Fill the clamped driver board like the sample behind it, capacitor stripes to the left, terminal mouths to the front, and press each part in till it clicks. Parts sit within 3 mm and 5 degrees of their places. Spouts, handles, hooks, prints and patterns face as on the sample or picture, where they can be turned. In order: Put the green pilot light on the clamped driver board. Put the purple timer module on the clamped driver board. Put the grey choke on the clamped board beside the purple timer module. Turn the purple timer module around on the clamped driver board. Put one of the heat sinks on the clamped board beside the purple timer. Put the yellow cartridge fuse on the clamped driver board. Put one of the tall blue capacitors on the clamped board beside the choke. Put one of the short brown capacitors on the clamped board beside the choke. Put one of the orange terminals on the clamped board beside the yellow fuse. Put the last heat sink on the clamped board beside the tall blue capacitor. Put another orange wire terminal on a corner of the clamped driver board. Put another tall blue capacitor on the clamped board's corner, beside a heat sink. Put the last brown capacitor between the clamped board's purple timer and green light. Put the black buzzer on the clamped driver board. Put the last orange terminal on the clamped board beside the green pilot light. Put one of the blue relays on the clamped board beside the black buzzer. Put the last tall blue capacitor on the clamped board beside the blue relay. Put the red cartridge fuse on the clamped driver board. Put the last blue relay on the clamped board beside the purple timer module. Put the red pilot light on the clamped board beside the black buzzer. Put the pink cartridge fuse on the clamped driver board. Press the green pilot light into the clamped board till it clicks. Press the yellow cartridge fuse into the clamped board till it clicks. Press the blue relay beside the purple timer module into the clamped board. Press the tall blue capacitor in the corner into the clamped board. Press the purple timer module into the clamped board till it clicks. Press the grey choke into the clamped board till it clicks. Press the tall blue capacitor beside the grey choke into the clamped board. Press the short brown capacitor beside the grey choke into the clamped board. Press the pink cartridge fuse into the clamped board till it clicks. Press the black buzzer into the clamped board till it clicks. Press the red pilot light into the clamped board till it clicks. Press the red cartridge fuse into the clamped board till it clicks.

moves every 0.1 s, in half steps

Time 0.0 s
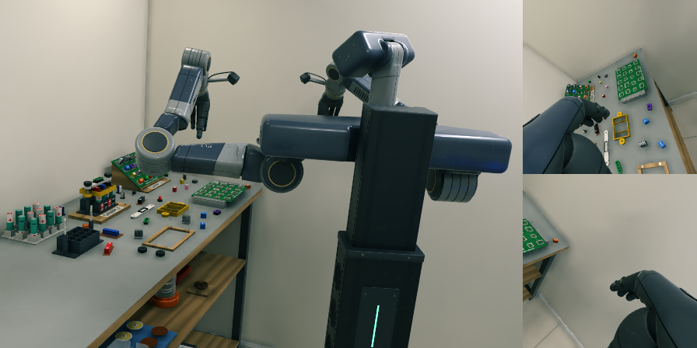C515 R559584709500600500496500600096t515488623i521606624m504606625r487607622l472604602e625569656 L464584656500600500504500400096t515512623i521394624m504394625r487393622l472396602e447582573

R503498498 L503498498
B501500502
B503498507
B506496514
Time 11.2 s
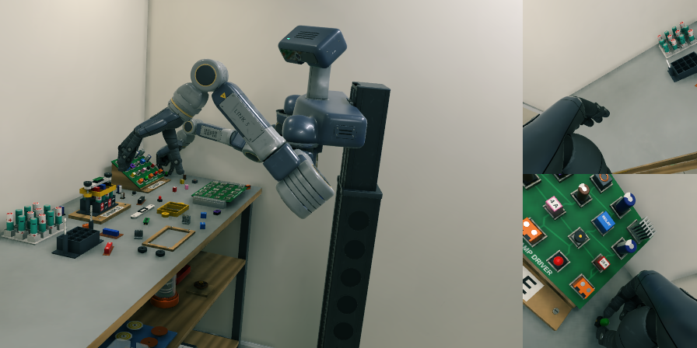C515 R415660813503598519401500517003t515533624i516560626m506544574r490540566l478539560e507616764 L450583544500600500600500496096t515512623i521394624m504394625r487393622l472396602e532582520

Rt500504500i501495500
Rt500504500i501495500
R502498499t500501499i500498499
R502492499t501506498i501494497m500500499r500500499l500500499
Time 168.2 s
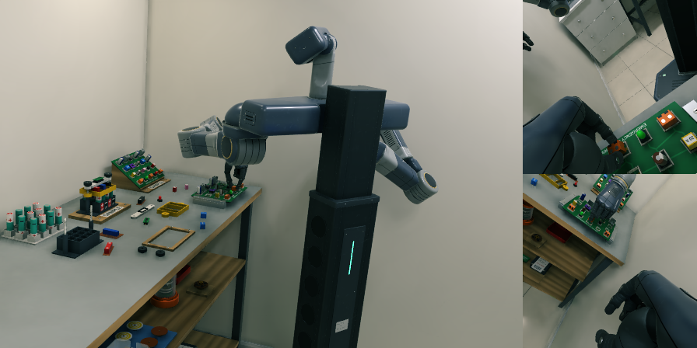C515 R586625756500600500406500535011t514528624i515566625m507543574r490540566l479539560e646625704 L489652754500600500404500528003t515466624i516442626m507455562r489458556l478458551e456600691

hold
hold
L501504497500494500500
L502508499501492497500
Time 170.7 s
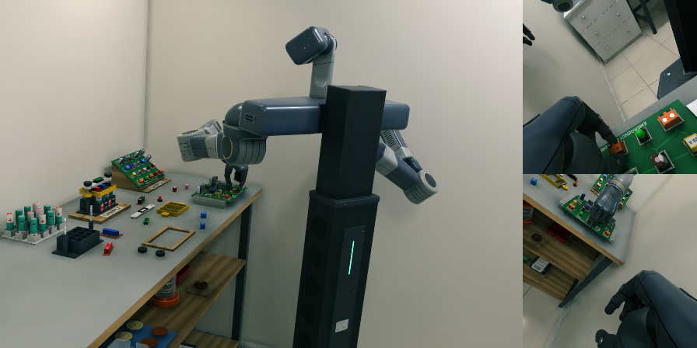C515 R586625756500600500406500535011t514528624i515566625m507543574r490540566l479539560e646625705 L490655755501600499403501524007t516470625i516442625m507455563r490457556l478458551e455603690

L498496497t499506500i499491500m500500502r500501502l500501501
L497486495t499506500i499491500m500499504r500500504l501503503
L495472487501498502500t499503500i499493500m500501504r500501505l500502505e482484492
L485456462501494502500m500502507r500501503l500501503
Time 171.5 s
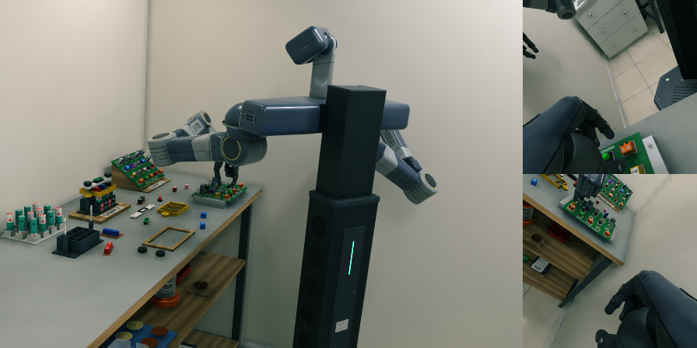C515 R586625756500600500406500535011t514528624i515566625m507543574r490540566l479539560e646625704 L480645732500600500401500512016t515475625i515432625m506456572r490460564l479461557e436603670

L450500370500482500500m500500502l500500502e438524365
L450504370497482499500m500500502r500500502e456528361
L451514376497484499500l501500501e474530364
L460536399499486498500e493532384
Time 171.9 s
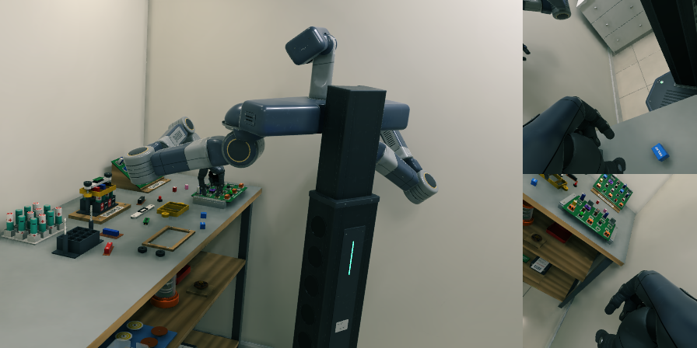C515 R586625756500600500406500535011t514528624i515566625m507543574r490540566l479539560e646625705 L470647705500600501400500499016t515475625i515432625m506457574r490460566l479461559e426609639

L470554425499490498500l500500501
L485548458497494499500
L494532482498498501500
L499516494
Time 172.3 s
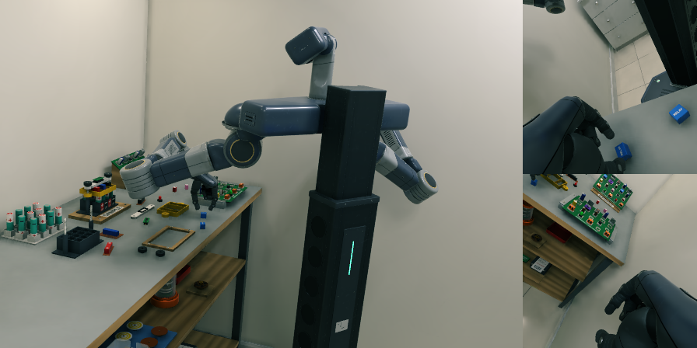C515 R586625756500600500406500535011t514528624i515566625m507543574r490540566l479539560e646625705 L467656697500600500400500495016t515475625i515432625m506457574r490460567l478461560e427615626

hold
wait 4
L499500498
hold
hold
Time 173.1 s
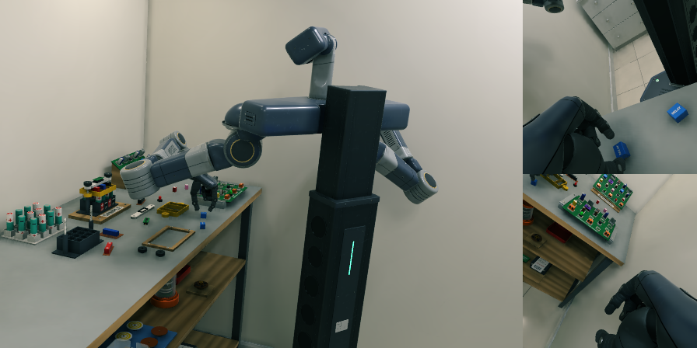C515 R586625756500600500406500535011t514528624i515566625m507543574r490540566l479539560e646625705 L466656697500600500400500495016t515475625i515432625m506457574r490460567l478461560e427615626

hold
L500506500
L501512502
L503514501
L502514499
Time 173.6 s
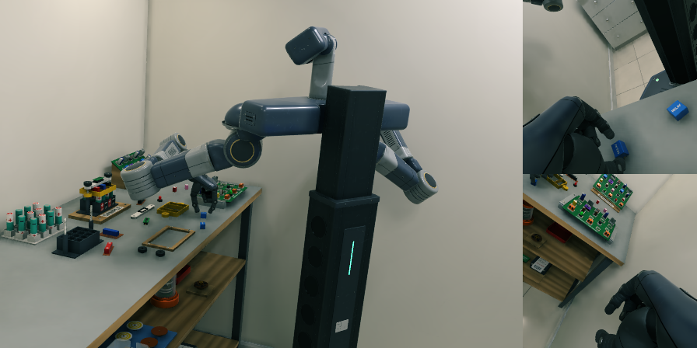C515 R586625756500600500406500535011t514528624i515566625m507543574r490540566l479539560e646625705 L467659698500600500400500495016t515475625i515432625m506457574r490460567l478461560e428617626

L499512498
L499508498
hold
hold
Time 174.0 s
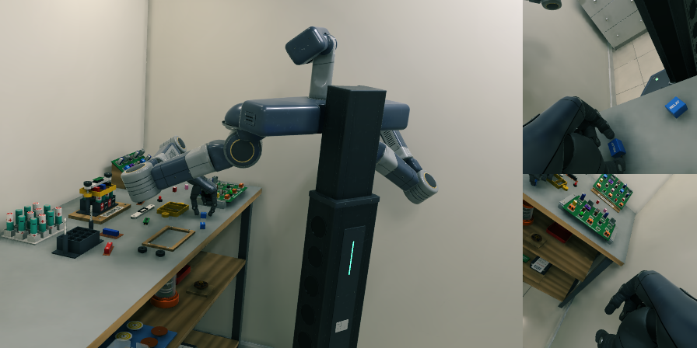C515 R586625756500600500406500535011t514528624i515566625m507543574r490540566l479539560e646625705 L466661698500600500400500495016t515475625i515432625m506457574r490460567l478461560e428618626

hold
Lt500494500i500505500
L501500497
Lt500494500i500505500
Lt500495500i500505500
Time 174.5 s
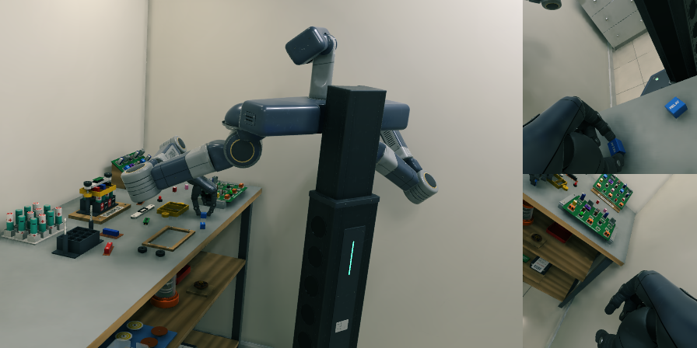C515 R586625756500600500406500535011t514528624i515566625m507543574r490540566l479539560e646625705 L466661698500600500400500495007t515469625i515436626m506457574r490460567l478461560e428618626

Lt500495500i500505500
Lt500497499i500504499r500499499
L500494500t501493497i501507497m500500497r500499498l501500498
L501484506500496500500t501489496i502510496r500500497
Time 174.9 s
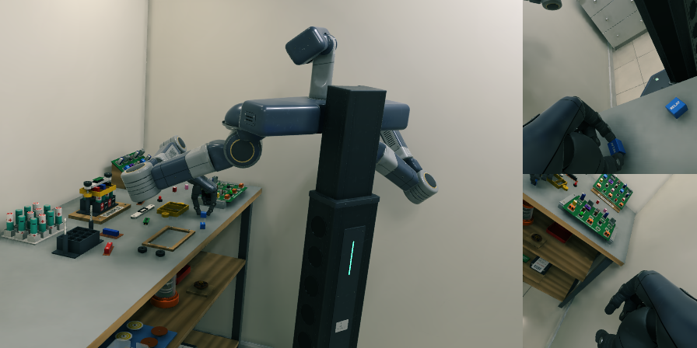C515 R586625756500600500406500535011t514528624i515566625m507543574r490540566l479539560e646625705 L466660698500600500400500495006t515468624i515438625m506457573r490459565l479461559e428617626

L503464526500484500500m500500497r500500497l501500497
L506446550500472500500t501489497i502510497m500500497r500500497e489474529
L511440582500456500500i501510497m500500497r500500497l501500497e489466548
L512446609500444500500m500500497r500500497e493470564
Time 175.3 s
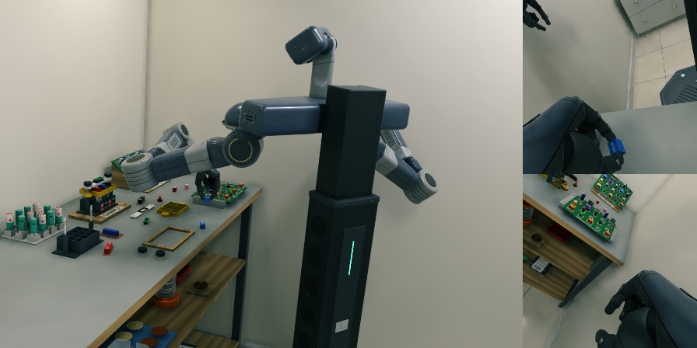C515 R586625756500600500406500535011t514528624i515566625m507543574r490540566l479539560e646625705 L468649712500600499405500469005t515468624i516438625m506456569r490460561l479461555e426612632

L514466624500438500500e499474574
L515484630503436501500m500500497r500500497l500500498e506476578
L516494632503436501500e513480578
L515500630503436501500m500500497r500499497l500499498e520480583
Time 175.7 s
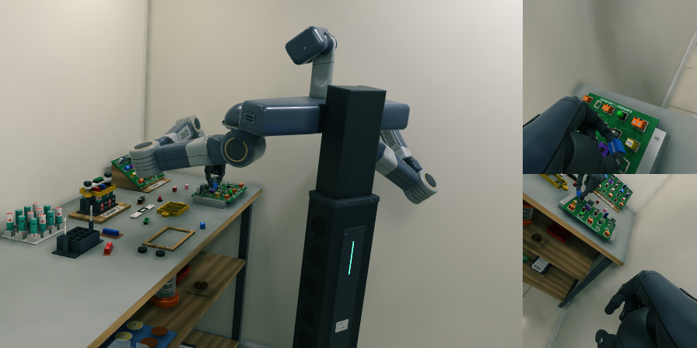C515 R586625756500600500406500535011t514528624i515566625m507543574r490540566l479539560e646625705 L471645740500600499429500429005t515468624i515438625m506456566r490460558l479461553e427607649

L514502628503436501500e526476584
L514502624503438501500m500499497l500499499e533470589
L511512602503446501500
L508526574503458501500r499499499l500499499
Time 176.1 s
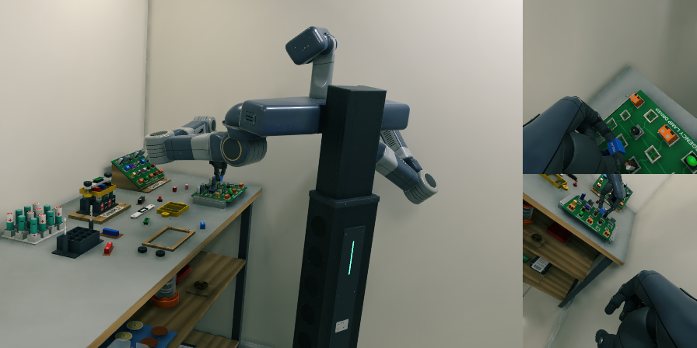C515 R586625756500600500406500535011t514528624i515566625m507543574r490540566l479539560e646625705 L474647765501600499464500407006t515467624i515438625m506455563r490459557l479460552e434601668

L504530542501474502500
L500526516501488502500
L498518501r500498499l500499500
hold
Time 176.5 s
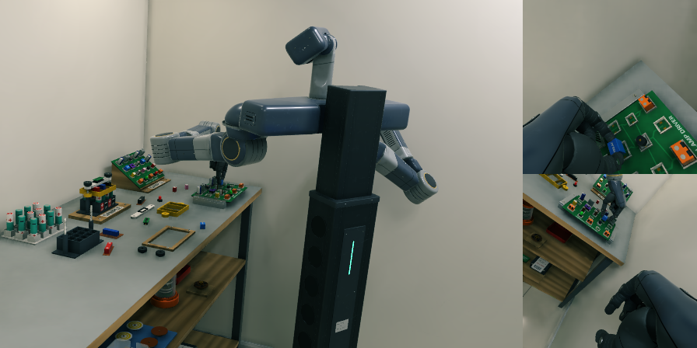C515 R586625756500600500406500535011t514528624i515566625m507543574r490540566l479539560e646625705 L474652769501600500472500404006t515467624i515438625m506455563r490457556l478458551e437603672

hold
hold
L497504499499498498500
L496508498
L498508497499498498500
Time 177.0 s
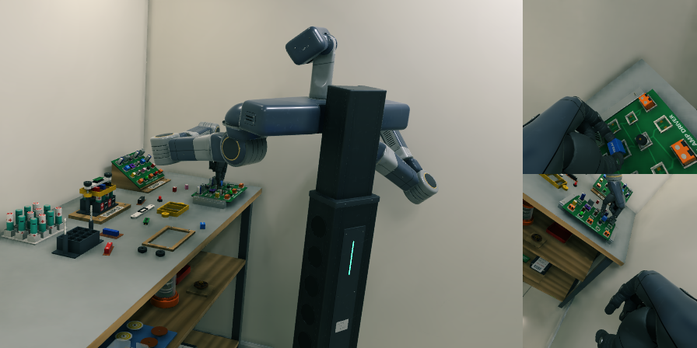C515 R586625756500600500406500535011t514528624i515566625m507543574r490540566l479539560e646625705 L474653769501600499473499404006t515467624i515438625m506455563r490457556l478458551e437603672

L498508497
L499508498
L501506497
L499502498
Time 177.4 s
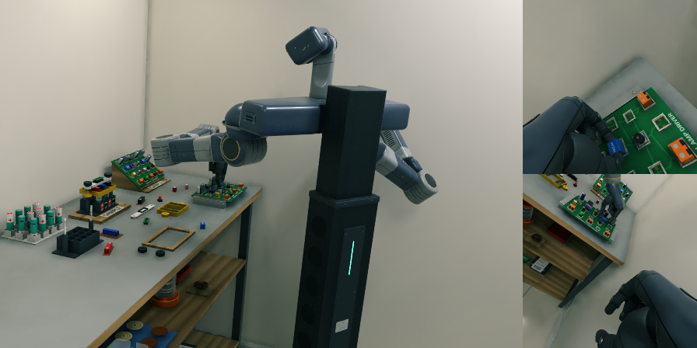C515 R586625756500600500406500535011t514528624i515566625m507543574r490540566l479539560e646625705 L474655769502600499474499404006t515468624i515438625m506455563r490457556l478458551e438604672

hold
L499502498
hold
L499504498t501486495i502513496r500500501
L499510498t502476491i504522491m500500501l501501501
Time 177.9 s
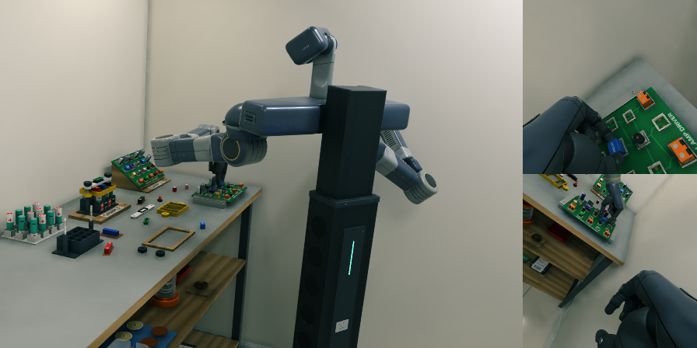C515 R586625756500600500406500535011t514528624i515566625m507543574r490540566l479539560e646625705 L474655769502600499474499403006t515468624i515439625m506455563r490457556l478458551e438605672

L499520498t504467486i506530486
L498526497t504467485
L498530497r500500499l500500499e503506501
L498534497i506530486m500500499l500499499
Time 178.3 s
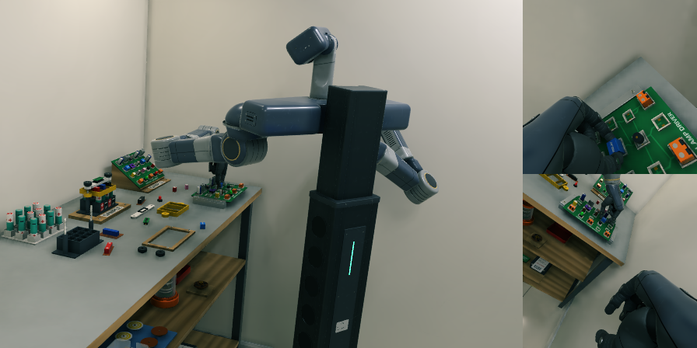C515 R586625755500600500406500535011t514528624i515566625m507543574r490540566l479539560e646625705 L474655769502600500474501403004t515467624i516440624m507455563r490457557l478459552e438605672

hold
L498534497
hold
hold
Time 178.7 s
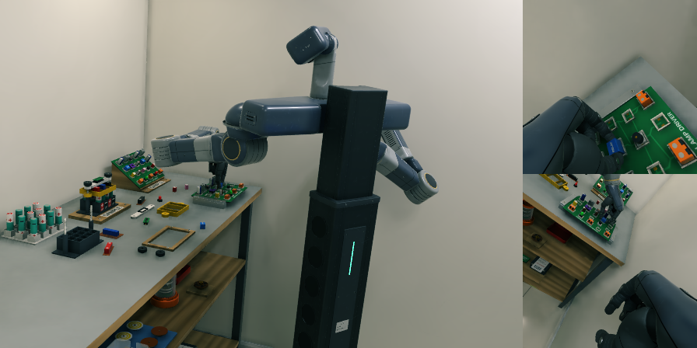C515 R586625755500600500406500535011t514528624i515566625m507543574r490540566l479539560e646625705 L474656769502600501474501403005t515468624i516440624m507455562r490457556l478458551e438605672

L498512497t503475490i504522490
L498498497t501491498i501508498
L499496498t500501500i499500500
Lt498502500i498498500
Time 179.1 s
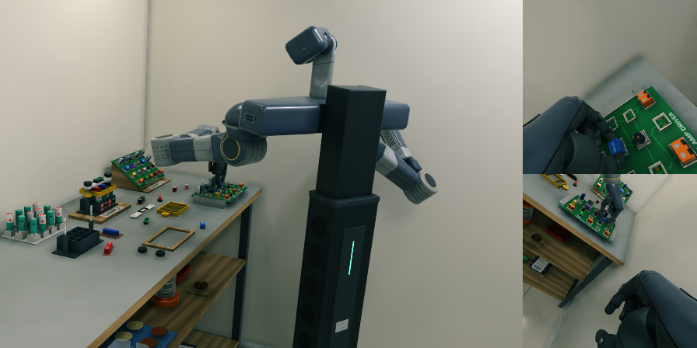C515 R586625756500600500406500535011t514528624i515566625m507543574r490540566l479539560e646625705 L474655769502600499474499403007t516469625i517440625m507455562r490457556l478458551e438604672

Lt499502500i499497500
L500496496t499503500i499497500
L498488497
L493476495m500500502r500501501l500501501
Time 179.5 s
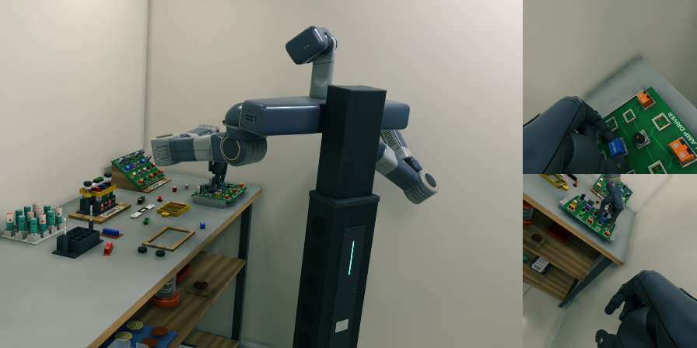C515 R586625756500600500406500535011t514528624i515566625m507543574r490540566l479539560e646625704 L474654769501600499474499403012t515472624i515436625m507455562r490457556l478458551e437604672

L473450490500498504500t500501500i500498500r500501502l500500503
L451430482501496506500t500501500m500500505r500502506l500501504e477460481
L422434474502494508500i500498500m500503506r500501504l501503504e469462463
L397452465503492510500m500501507r500503504l501502505e466472450
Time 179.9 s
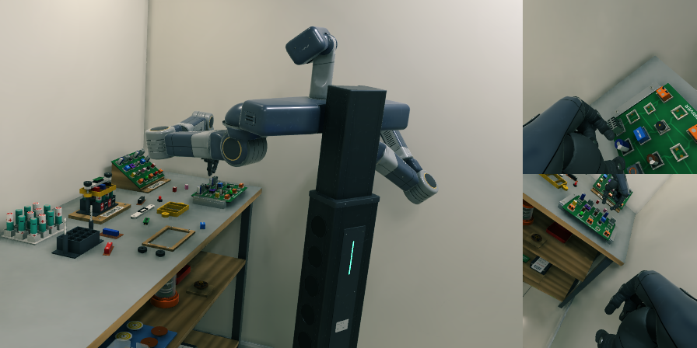C515 R586625756500600500406500535011t514528624i515566625m507543574r490540566l479539560e646625705 L463642766497600500477499403014t515474624i515434625m507457568r490459561l478460555e433597667

L383474462503490512500r500502503
L377492460503490512500m500499504r500501503
L377498460503490512500l500500502e478500446
L377500460501490513500e482494453
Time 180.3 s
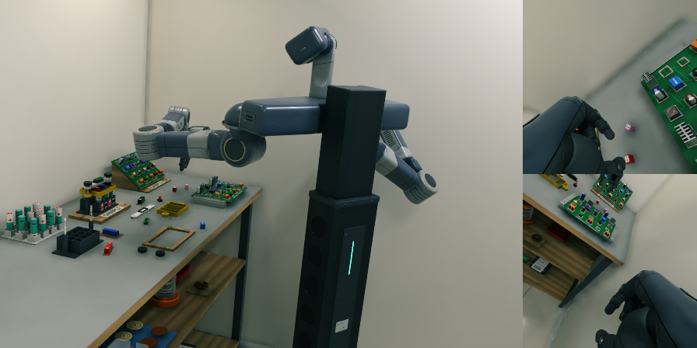C515 R586625756500600500406500535011t514528624i515566625m507543574r490540566l479539560e646625705 L437639758488599501484500401014t515474624i515433625m507457573r490461564l479461559e427596655

L377500460502490515500r500499501e486498460
L378500462504490514500r500499501e489502460
L378500462503490512500r500499501e492502470
L376498461501492513500e495502475
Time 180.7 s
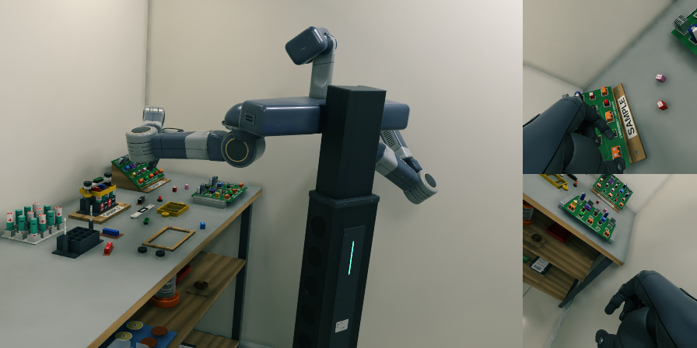C515 R586625756500600500406500535011t514528624i515566625m507543574r490540566l479539560e646625705 L409639750478598502492500400014t515474624i515433625m507457574r490460565l478461560e424595646

L377500460501492513500e496500481
L378504462501490513500
L382516464501490513500
L392536466501490513500
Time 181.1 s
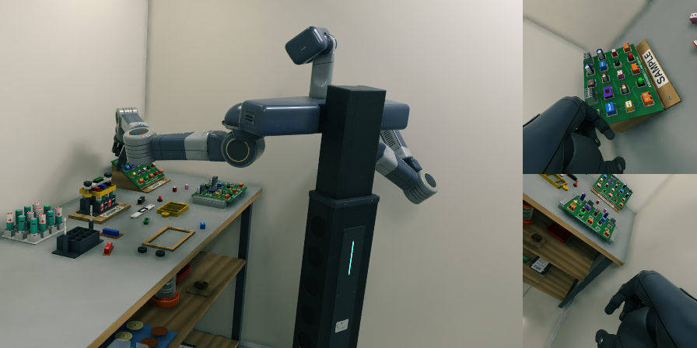C515 R586625756500600500406500535011t514528624i515566625m507543574r490540566l479539560e646625705 L382640741469595500498500400014t515474624i515433625m507457574r490460566l478461560e424597644

L414554471500492512500
L440564480501494509500e507526512
L469550490
L490528494
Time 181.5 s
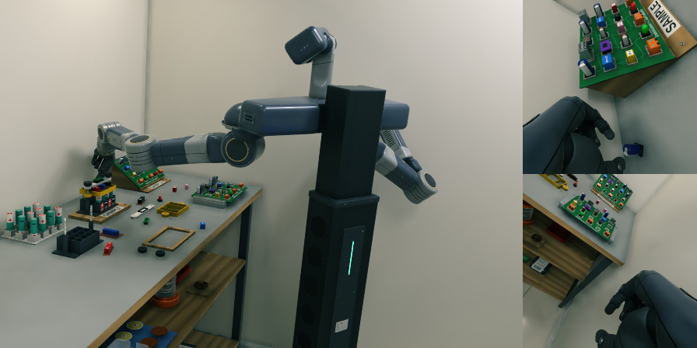C515 R586625756500600500406500535011t514528624i515566625m507543574r490540566l479539560e646625704 L367652737463593499503500400014t515474624i515433625m507457574r490460566l478461560e425602646

L501512497499500503500
hold
L502498499
hold
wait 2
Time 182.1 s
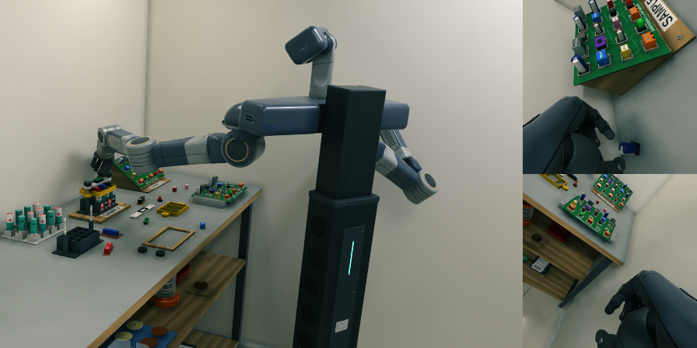C515 R586625756500600500406500535011t514528624i515566625m507543574r490540566l479539560e646625704 L367654737462593498503499400014t515474624i515433625m507457574r490460566l478461560e425603646

hold
L502496499
hold
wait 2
L502508496502504499500
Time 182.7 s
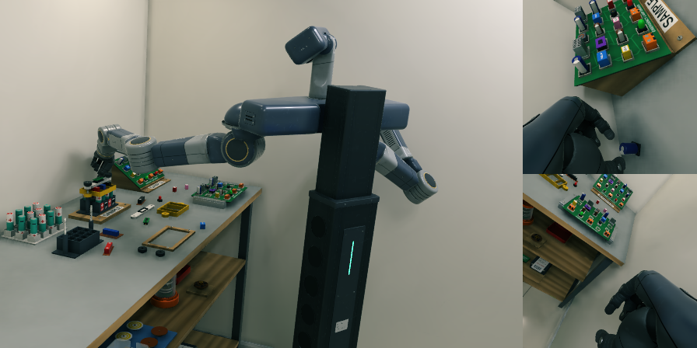C515 R586625756500600500406500535011t514528624i515566625m507543574r490540566l479539560e646625704 L367654737462593499502500400014t515474624i515433625m507457574r490460566l478461560e425603646

L503516494502506499500
L501520495
L501520497
L502516499
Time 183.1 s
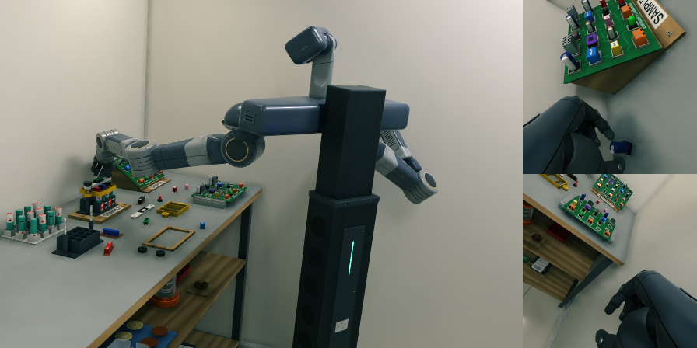C515 R586625756500600500406500535011t514528624i515566625m507543574r490540566l479539560e646625704 L368658736463593500500500400014t515474624i515433625m507457574r490460566l478461560e426605645

L502510499
hold
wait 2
L501500497t500495500i500504500
hold
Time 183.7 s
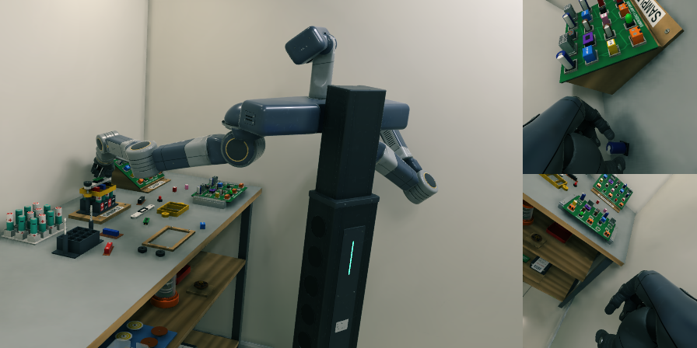C515 R586625756500600500406500535011t514528624i515566625m507543574r490540566l479539560e646625704 L368659736463593500500500400013t515473624i515434625m507457574r490460566l478461560e426606646

Lt500495500i500504500
L502500499t500496500i500504500
Lt500496500i500504500
L502498499t500496500i500504500
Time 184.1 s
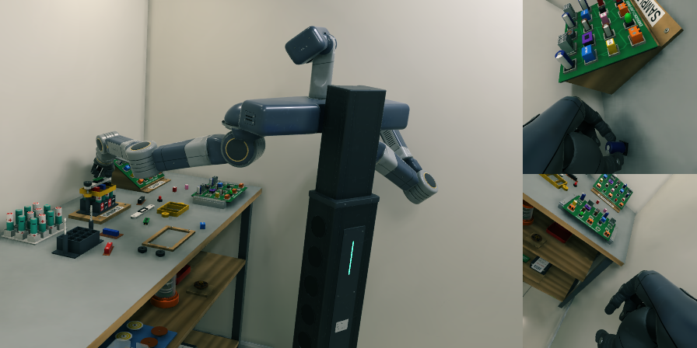C515 R586625756500600500406500535011t514528624i515566625m507543574r490540566l479539560e646625704 L368660736463593500500500400005t515467625i515438625m507457574r490460566l478461560e426606646

L502492499t500499500i500501500
L504484500t500494498i501505498m500500499r500500499l500500499
L518466503500498500500t501490497i502509497m500500497r500500497l501500497
L537446511500494500500t501490497i502510497e491470484
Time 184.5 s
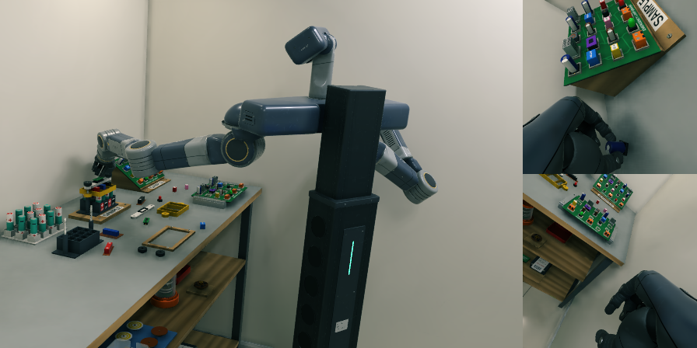C515 R586625756500600500406500535011t514528624i515566625m507543574r490540566l479539560e646625704 L369656737463593500501500400003t515466624i516439625m507457572r490460564l479461559e426605645

L564434523500490500500t501490497i501510497m500500497r500500497l501499497e489458488
L591432533500488500500m500500497r500500497e491452496
L609434541500486500500m500500497r500500497l500500498
L617440543500484500500t501490497m500500497r500500497l500500498
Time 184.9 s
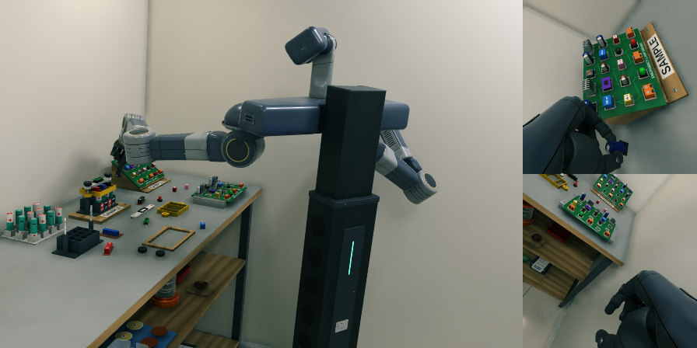C515 R586625756500600500406500535011t514528624i515566625m507543574r490540566l479539560e646625705 L387642744462593497509500400003t515466624i516440625m507456569r490460561l479460555e424595644

L619456546499484498500
L619474546499484498500m500500497r500499497l500499498e514472556
L618488545502484499500e519476565
L618496545502484499500m500500497l500499498e526484568
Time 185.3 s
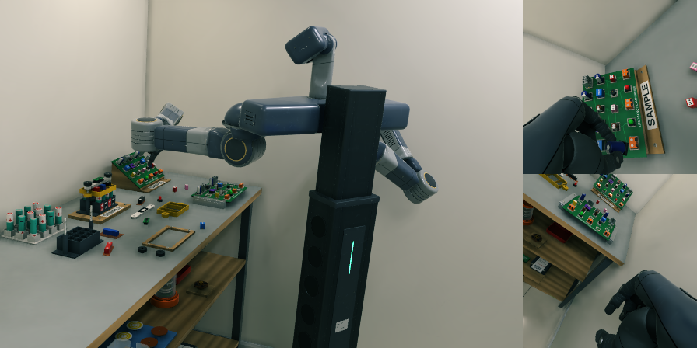C515 R586625756500600500406500535011t514528624i515566625m507543574r490540566l479539560e646625705 L413635754463593492521500402003t515466624i516440625m507456565r491459557l479459553e426589654

L620500544499484498500m500499498r499499499l500499498e534490575
L618498545499484498500e544490583
L618498545500484500500e552492585
L617498543500484500500r500498499e562498587
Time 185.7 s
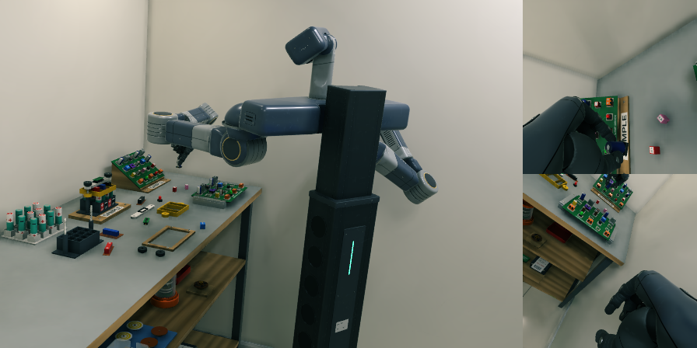C515 R586625756500600500406500535011t514528624i515566625m507543574r490540566l479539560e646625705 L439635764465593488532500405003t515466624i516440625m507455563r490458557l478458551e435586672

L617500543500486500500e573498585
L617504543500486500500e582500582
L612518541500486500500e591508577
L604538536500486500500e593522564
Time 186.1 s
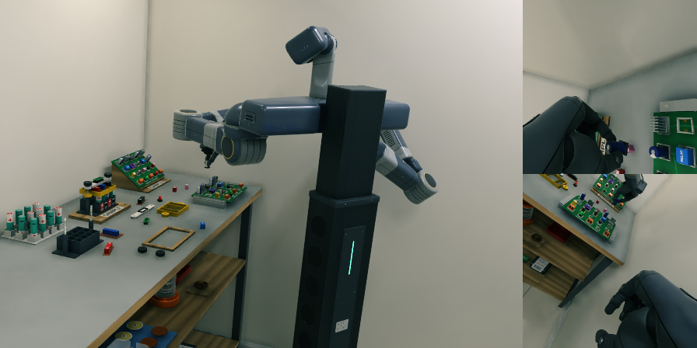C515 R586625756500600500406500535011t514528624i515566625m507543574r490540566l479539560e646625704 L464637774466593484543500410003t515466624i516440625m507455563r490457556l478458551e453587690

L582556529500488500500e584528549
L555562519502492499500
L527548507502496499500
L510526501
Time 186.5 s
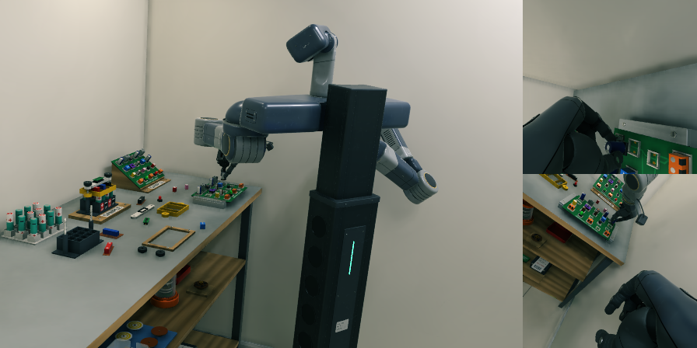C515 R586625756500600500406500535011t514528624i515566625m507543574r490540566l479539560e645625704 L477649779468593481549499413003t515466624i516440625m507455563r490457556l478458551e466593697

L502508499
hold
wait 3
L498498497
hold
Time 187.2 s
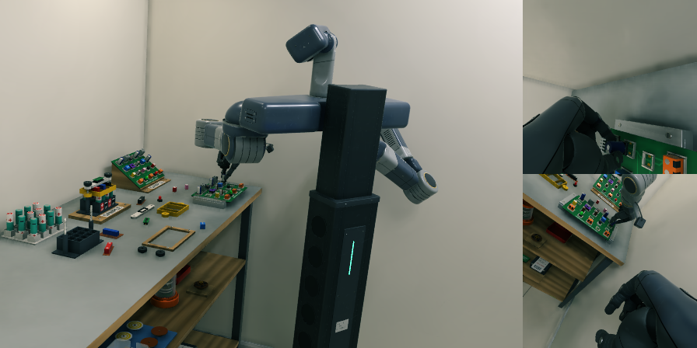C515 R586625756500600500406500535011t514528624i515566625m507543574r490540566l479539560e645625704 L478651779468593482549500413003t515466624i516440625m507455563r490457556l478458551e467593697

L498498497
hold
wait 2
L500504496502498499500
L499508494502498496500
